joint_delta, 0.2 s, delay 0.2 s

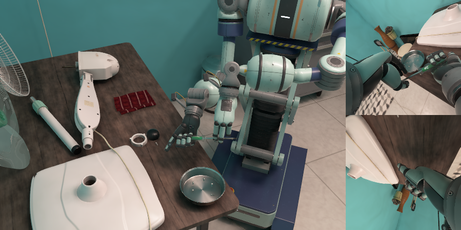R joints 19 -7 5 101 4 -56 172, 692 -218 128, 98 3 19, 19 10 -98, 0, tips 68 94 80, 22 39 60, 5 37 57, -12 34 50. L joints 83 -1 -87 76 45 -89 88, 605 -102 145, 0 -1 -100, -98 -20 0, 21, tips 15 -28 124, 23 -64 125, 6 -65 125, -10 -40 66. Torso joints 346. Camera 1496 97 982, -71 -29 -64, -38 93 0

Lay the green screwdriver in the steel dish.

R500500500500500499500500t497502500i500505497m500506495r499505496 L491500496499492506504487t500494499i500503499m500504499r500500499
